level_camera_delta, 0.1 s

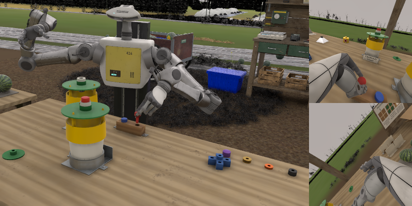R -591 216 1531, 47 25 -85, -88 21 -43, 104, tips 9 -10 133, 25 112 135, 7 113 135, -11 113 131. L -47 466 1217, -67 74 -5, -7 0 100, 14, tips 15 -26 134, 17 -65 135, 7 -48 70, -11 -45 63. Base. Camera 1348, 2 33 94, 100 -5 0

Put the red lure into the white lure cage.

R500500500500500500500 L499496500500500500486t500495499i500505499m500500500r500501500 B500500500
